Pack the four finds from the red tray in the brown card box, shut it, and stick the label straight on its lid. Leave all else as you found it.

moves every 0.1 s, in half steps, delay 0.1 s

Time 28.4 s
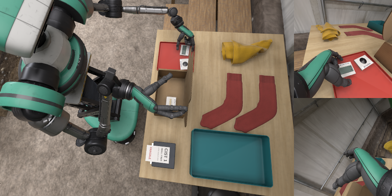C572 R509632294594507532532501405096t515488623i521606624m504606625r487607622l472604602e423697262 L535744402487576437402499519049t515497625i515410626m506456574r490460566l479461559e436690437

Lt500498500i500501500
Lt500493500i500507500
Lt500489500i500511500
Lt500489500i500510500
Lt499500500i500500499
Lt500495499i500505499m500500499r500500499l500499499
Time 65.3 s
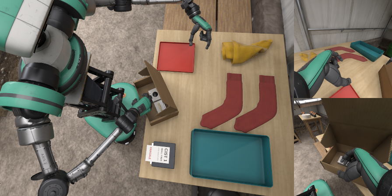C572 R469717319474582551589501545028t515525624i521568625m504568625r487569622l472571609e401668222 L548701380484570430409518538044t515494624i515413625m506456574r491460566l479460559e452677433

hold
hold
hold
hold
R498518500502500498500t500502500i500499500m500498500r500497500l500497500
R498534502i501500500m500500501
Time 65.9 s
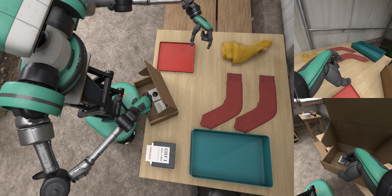C572 R469718319474582551590500544028t515525624i521568625m504568625r487569622l472571609e401668222 L549701379484570430409518538044t515494624i515413625m506456574r491460566l479460559e452677433

R498542502t501513497i500494499m500497499
R498538502t500502500i500497500m500498500
R498524500t501509498i500496499m500497499
Rt499496502i500501501m500500501
Rt500504499i500498500m500499500
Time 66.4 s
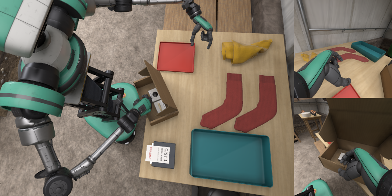C572 R468726320475582552590499544015t516534623i521564624m504565625r487566622l472568609e400671224 L549701379484570430409518538044t515494624i515413625m506456574r491460566l479460559e452677433

Rt501513496i500492498m500496499r500495500l500495500
Rt499501501i500497500m500496500l500494500
Rt499497502i500499501m500496500r500494500l500494500
Rt499490503i500500502m500497501r500494500l500494500
R500500500t500494501i500497501m500496501r500494500l500494500
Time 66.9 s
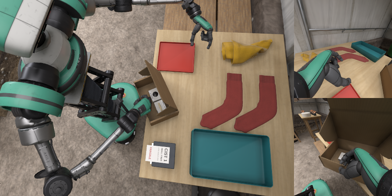C572 R468726320475582552590499544010t515535624i521561625m504561625r487560622l472561609e400671224 L549701379484570430409518538044t515494624i515413625m506456574r491460566l479460559e452677433

Ri500495500m500496500r500494500l500494500
Ri500494500m500495500r500494500l500495500
Ri500494500m500495500
Ri500499500m500495500r500499499
Rt500509498i500495498m500499499r500498499l500497500
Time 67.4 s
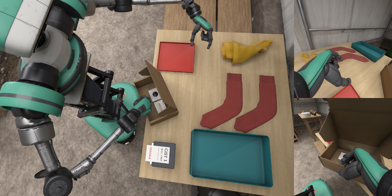C572 R468726320475582552590499544009t515530625i521554626m504554626r487552622l472554610e400671224 L549701379484570430409518538044t515494624i515413625m506456574r491460566l479460559e452677433

Rt502521493i499490495m500497497r501497499
Rt503531487i499484492m501494496r501497499
Rt504528486i499484492m501494496r501496498
Rt503527487i497482492m500493497l500499500
R502498502500502500500t503527487m500493497
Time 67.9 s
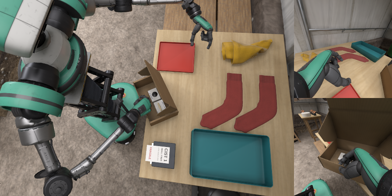C572 R468726320475582552590499544000t516539622i520552624m505551623r488550621l472551610e400672224 L549700379484570430409518538044t515494624i515413625m506456574r491460566l479460559e452677433

R510498508500508500500
R519498517500516500500
R527498526500520500500
R532498529500524500500
R534498531500526500500
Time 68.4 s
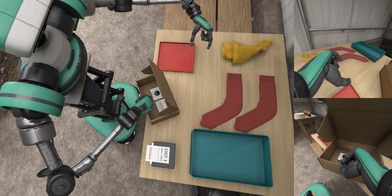C572 R473726323481582555594499534000t516538623i521551625m504551624r488550621l472550610e402677227 L549700379484570430409518538044t515494624i515413625m506456574r491460566l479460559e452677433

R536498532500526500500 L498500498
R538498532500526500500 L486500490
R538500530500526500500e519542537 L472502481
R538500530500526500500 L458502471
R538500530498526500500 L451502466e465512531
